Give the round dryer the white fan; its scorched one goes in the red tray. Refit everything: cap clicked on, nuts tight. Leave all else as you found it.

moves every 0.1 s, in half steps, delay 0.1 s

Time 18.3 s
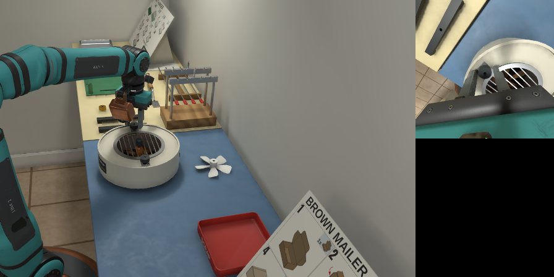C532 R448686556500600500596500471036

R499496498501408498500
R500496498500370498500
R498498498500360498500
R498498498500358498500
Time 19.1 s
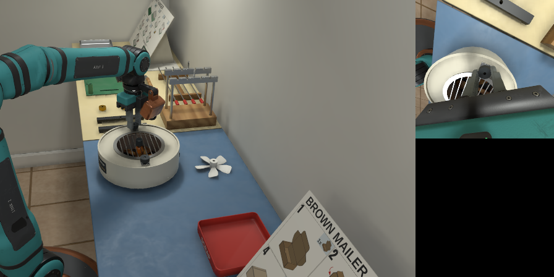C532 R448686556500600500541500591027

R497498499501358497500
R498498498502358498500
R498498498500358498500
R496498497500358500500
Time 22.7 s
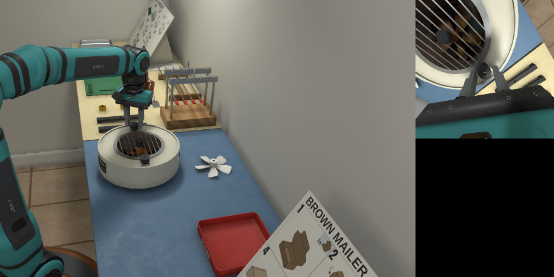C532 R448686556500600500410500543036

R497498499500630500500
R499496498500628500500
R499498499500614500481
R498496499500546500500
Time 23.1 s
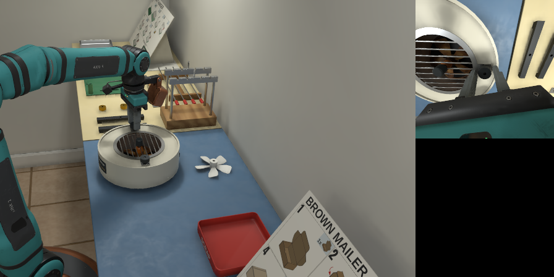C532 R448686556500600501462499592027

R497496497500466500500
R497496497499404497500
R497496497501378498500
R497496498500370500500
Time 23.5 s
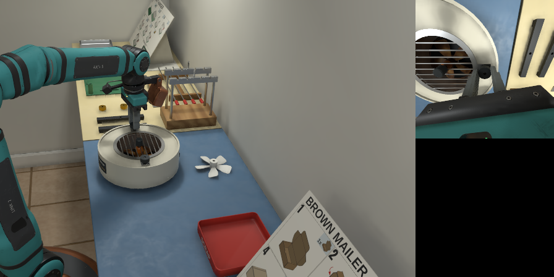C532 R448686556500600501434500575027

R497496497499368499500
R498496497499368498500
R498496496499370498500
R497494497500370500500
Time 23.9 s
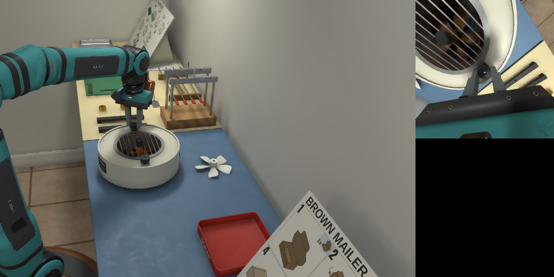C532 R448686556500600501400500509027

R498494498500370500500
R498494498500368498500
R499494498501370498500
R499494497500370500500
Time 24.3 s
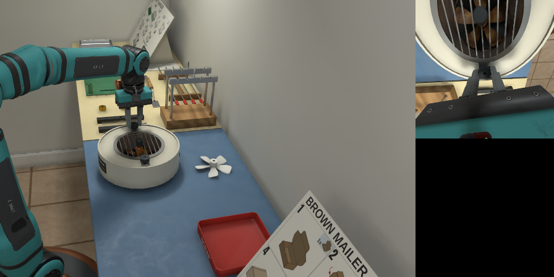C532 R448686556500600501421500438027

R497494498498370499500
R497494497499370498500
R498494497499370498500
R497492499500372500500
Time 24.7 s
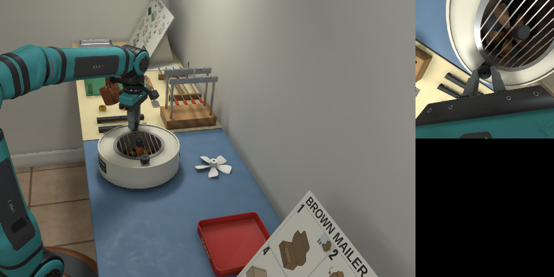C532 R448685556500600500485500401027

R498496498500372500500
R498496498500372500500
R498498498500378500500
R498498499498412499500
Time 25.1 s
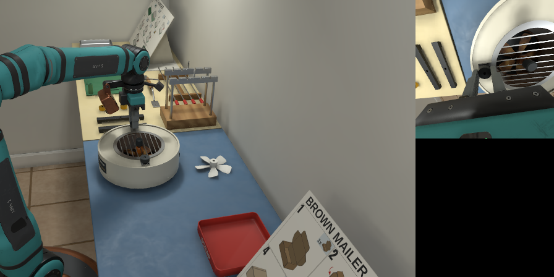C532 R448685556500600501555501417027

R498498499498452499500
hold
hold
hold
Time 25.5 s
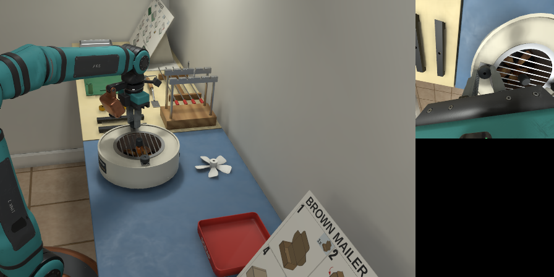C532 R448685556500600500571500430027

hold
R499484499
R500470497500504500500
R508464500500528500500
R520470500501556499500
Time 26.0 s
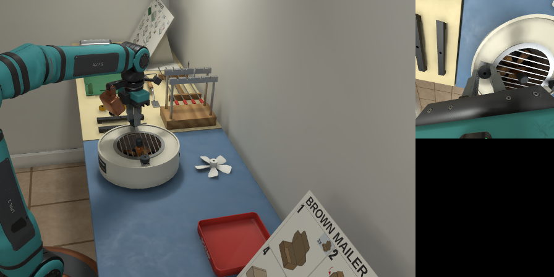C532 R449682556500600500569500427027

R533480503500584500500
R540490504500600500500
R546494504502610501500
R548500505503612499500
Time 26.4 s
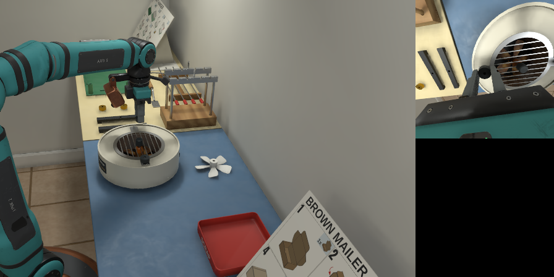C532 R455679557500600500522500403027

R542508504502608499500
R534518502500598500500
R520530500500568500500
R508540500500536500500
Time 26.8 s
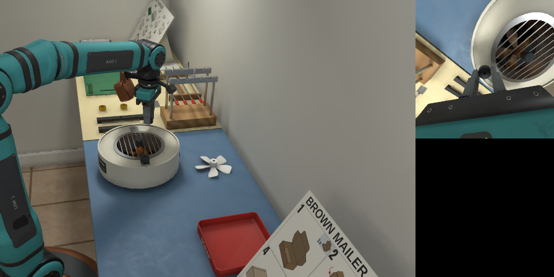C532 R461682558500600500466500406027

R502536499
R499524498500504500515
R499510498
hold
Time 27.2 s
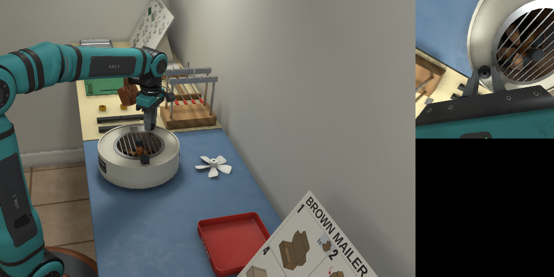C532 R462687558500600500460500408027

hold
hold
hold
hold
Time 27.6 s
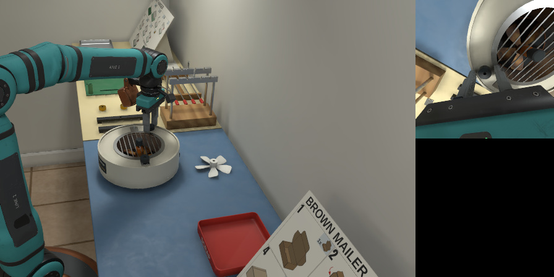C532 R462688558500600500460500408042

hold
R497480499
R497464497500506500500
R497452493502538499500
R498450486500576500500
R499454471500610500500
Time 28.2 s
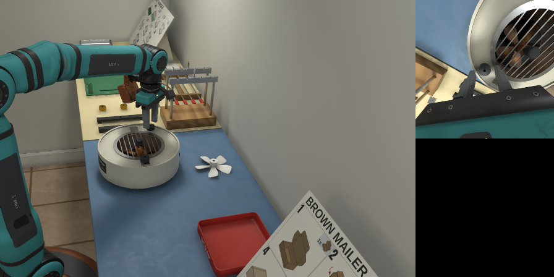C532 R462682557500600500451500413042

R501458461500628500500
R500466456500636500500
R499474457500638500500
R499484460500638500500
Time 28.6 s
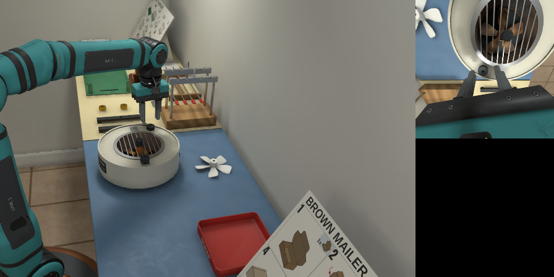C532 R462676551500600501405500468042

R499488459500638500500
R499490456500638498500
R500492453500638498500
R501494452500638500500
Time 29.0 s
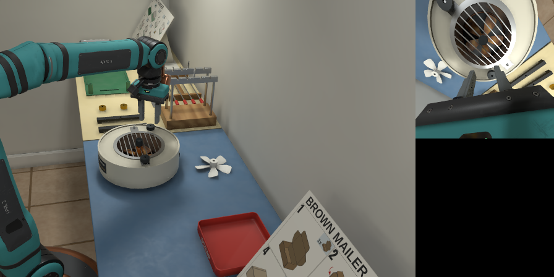C532 R462674545500600501411500546042

R501494450500638500500
R501494446500636500500
R501496442500636500500
R499496441500638500500
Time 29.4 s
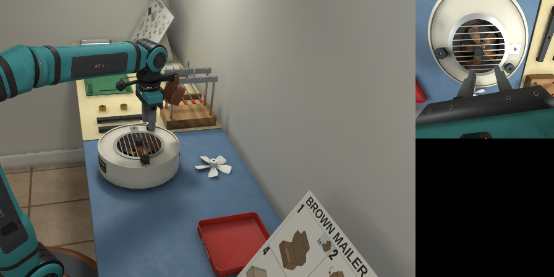C532 R463674536500600501471499596042

R500498441500638500500
R500498444498638500500
R501500447498638500500
R501502452498638501500
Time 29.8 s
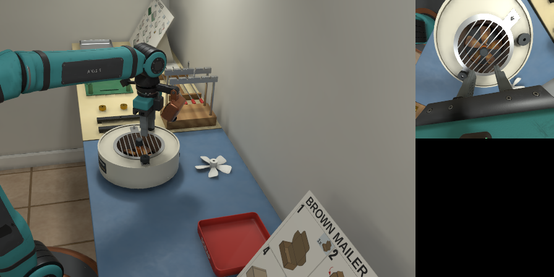C532 R463674527500600501548499588042

R501502456500638500500
R499502458500636500500
R500504460500636500500
R501508453500638500500
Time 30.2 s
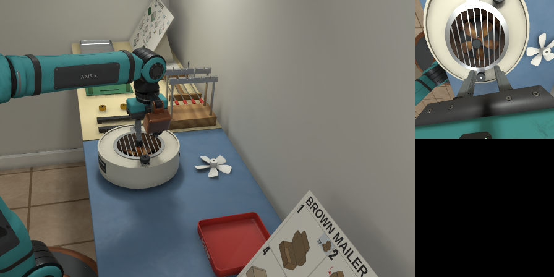C532 R463674519500600501596500526042

R501512447500634500500
R500518450500620500500
R499522461498596500500
R499518477498562501500
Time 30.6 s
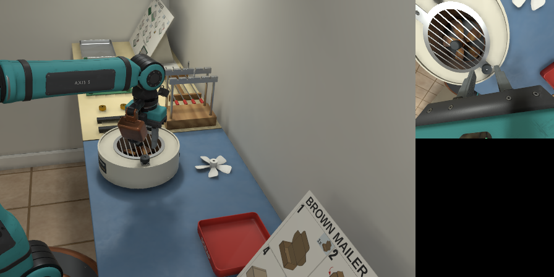C532 R464677511501600501589500454042

R498512489
R498504497500510500500
hold
hold
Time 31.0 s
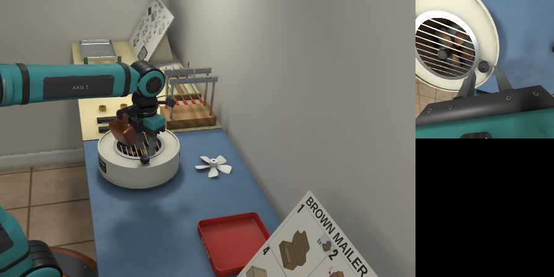C532 R464679509500600500578500437042

hold
hold
hold
R498500501
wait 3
R496510501
R494522502
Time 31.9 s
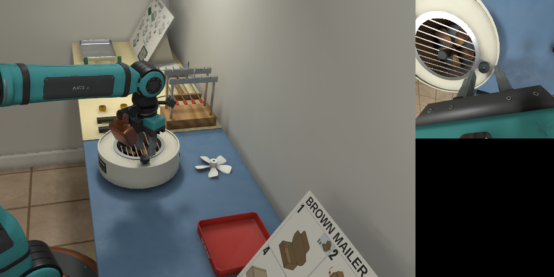C532 R464680509500600500578500437042

R494534502
R496536501
R497530500
R497520500
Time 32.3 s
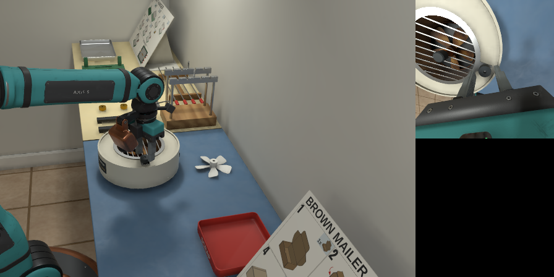C532 R463686510500600500578500437042

hold
hold
hold
R497498500500500500476
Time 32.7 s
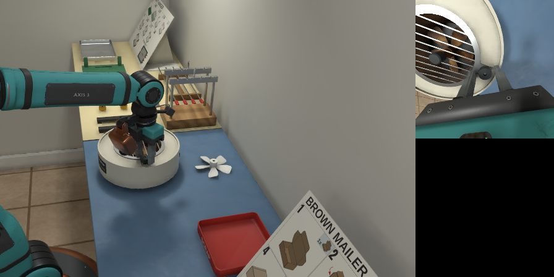C532 R463687510500600500578500437042

hold
hold
hold
R497498500500476500500
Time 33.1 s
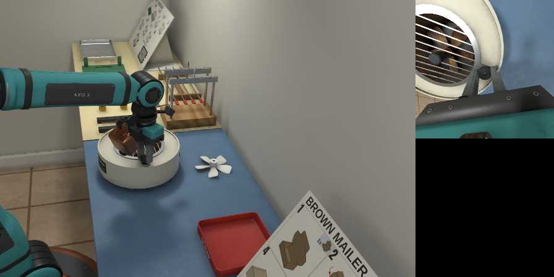C532 R463687510500600500578500437027

R497498500500432500500
R497498500500390500500
R498498501500366500500
R498498501500360500500
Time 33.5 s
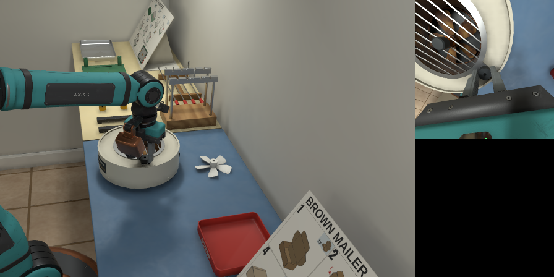C532 R463687510500600500598500482027

R500498500500358500500
R500498500498358500500
R500498500498356500500
R500498500498356499500
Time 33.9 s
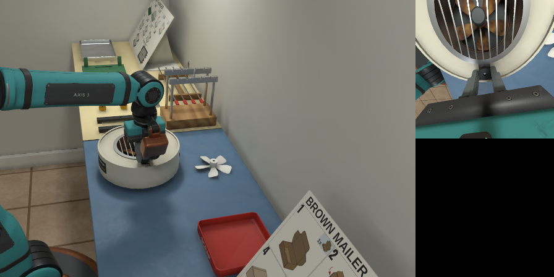C532 R463687510500600500580500560027

R500498500500358500500
R500498500500358500500
R500498500500358500500
R501498502500356500500
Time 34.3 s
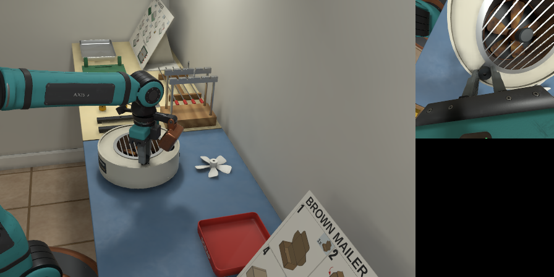C532 R463687510500600500509500600027

R500498502500356498500
R502498502500358498500
R501498503501358498500
R501498503500358500500
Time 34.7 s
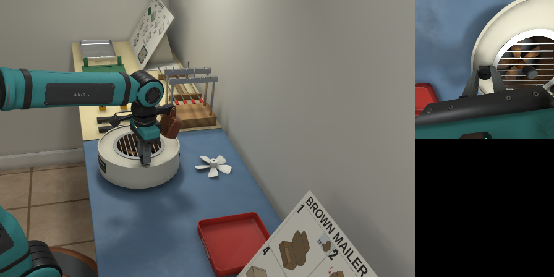C532 R463687509500600500433500574027

R500498503500356500500
R500498503500356500500
R499498503500358500500
R501498504500358500500
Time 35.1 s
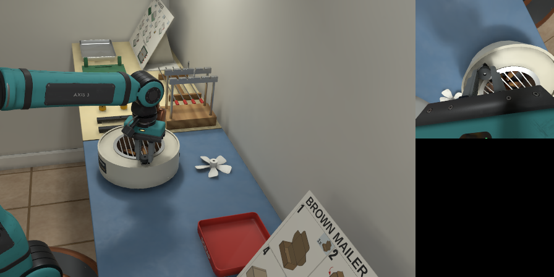C532 R463687509500600500400500500027

R500498504500358500500
R499498504500356500500
R498498504500356500500
R498498503500358500500
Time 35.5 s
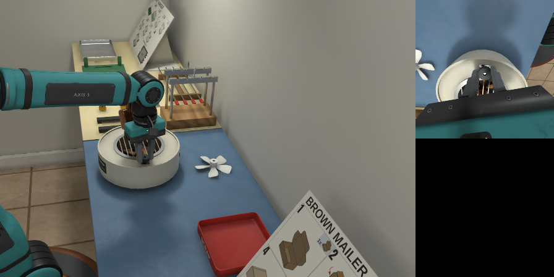C532 R463687509500600500432500427027

R497498503500358500500
R497498502500358500500
R499498503500358500500
R498498502500406500510
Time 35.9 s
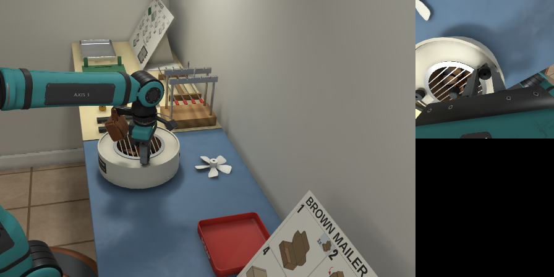C532 R463687510500600500508500400027

R498498502500494500500
R498498501500578500500
R498498500500624500500
R498498500500640500500
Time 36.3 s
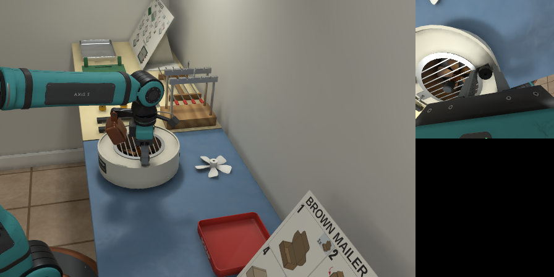C532 R463687510500600500490500400037

R498498498500642500500
R497498499500644500500
R497498499502644499500
R497498500502642499500
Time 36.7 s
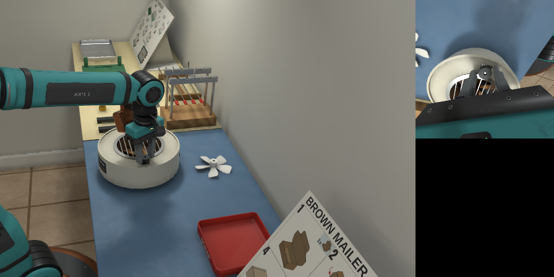C532 R463687510500600500420500440037

R497498500501642498500
R498498499500642500500
R498498500500642500500
R498498500502642500500
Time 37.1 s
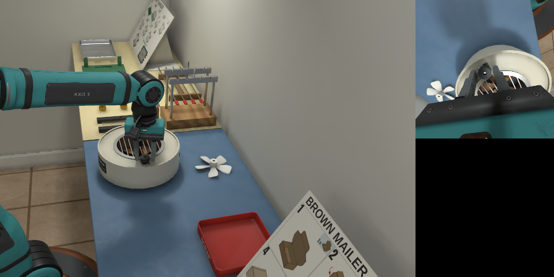C532 R463687510500600500402500518037

R498498500502642500500
R498498501502644499500
R497498499500644500500
R497498500499644499500
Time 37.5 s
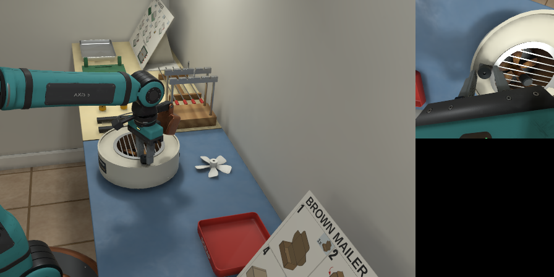C532 R463687510500600501447499585037

R498498499498642499500
R498498499500642500500
R498498500500642500500
R498498500500642500500
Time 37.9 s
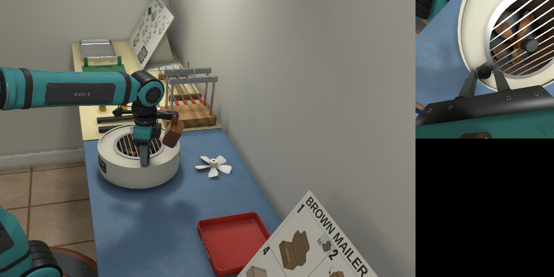C532 R463687510500600500527500596037

R498498501500642500500
R498498501500642500500
R497498500500642500500
R497498500500644500500
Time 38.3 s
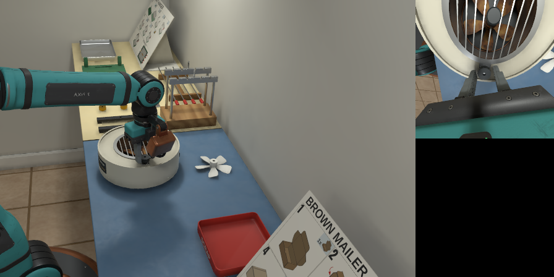C532 R463687510500600500589500546037

R498498499500644500500
R498498499500644500500
R498498500500642500500
R498498500500618500500
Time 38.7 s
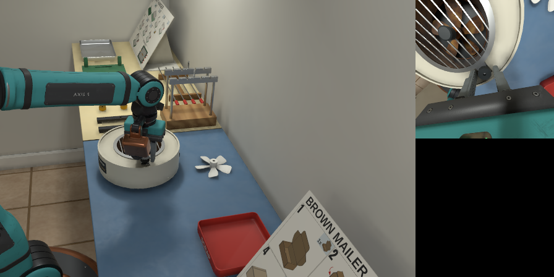C532 R463687510500600500594500465037

R498498501500574500500
hold
hold
hold
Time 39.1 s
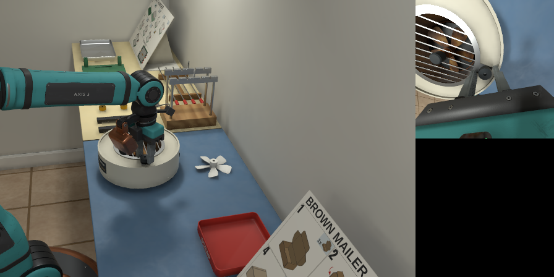C532 R463687510500600500577500437037

hold
R497498500500454500480
R497498500500408500500
R497498500500370500500
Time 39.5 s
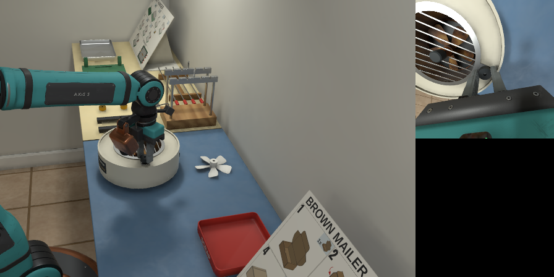C532 R463687510500600500589500454026

R497498499500360500500
R498498499500358500500
R500498500500356500500
R500498500500356500500
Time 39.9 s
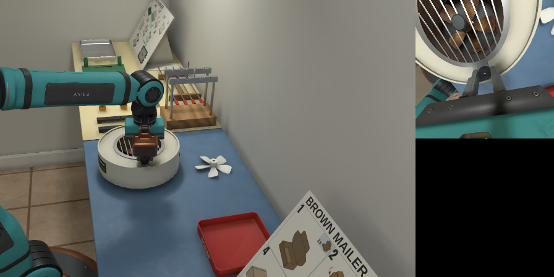C532 R463687510500600500594500533026

R500498500500356500500
R500498500498358499500
R500498500499358499500
R500498500499358498500
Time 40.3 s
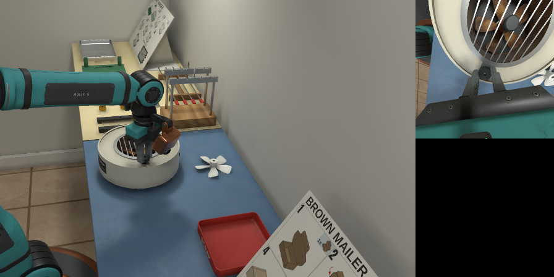C532 R463686510500600500539500592026

R503498501499358498500
R502498502500358500500
R502498502500356500500
R502498502500356498500
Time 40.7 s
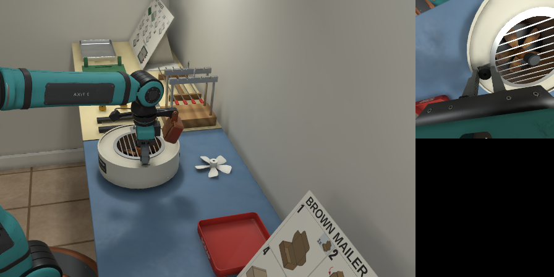C532 R463686509500600500459500591026

R501498503501356498500
R500498503501358498500
R500498503501358499500
R500498504502358499500
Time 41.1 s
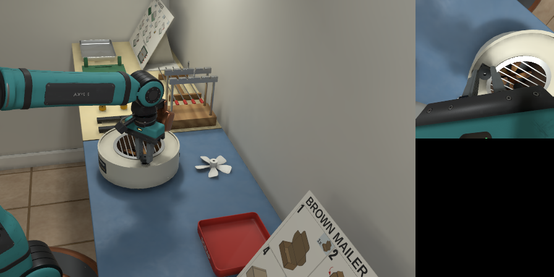C532 R463686509500600500405500531026

R499498504500358500500
R500498504500358500500
R500498504500356500500
R499498504500356500500
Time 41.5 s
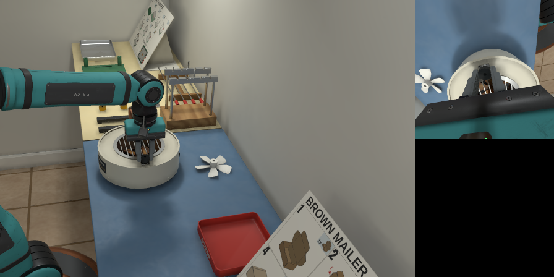C532 R463686509500600500413500451026

R498498503500356500500
R497498503500358500500
R497498502500358500500
R497498503500358500500
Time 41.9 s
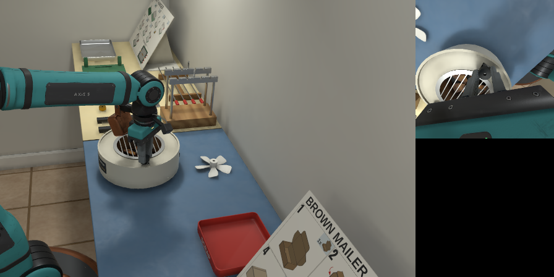C532 R464686509500600500477500403026

R497498503500372500510
R496498502500448500500
R496498501500538500500
R498498499500608500500
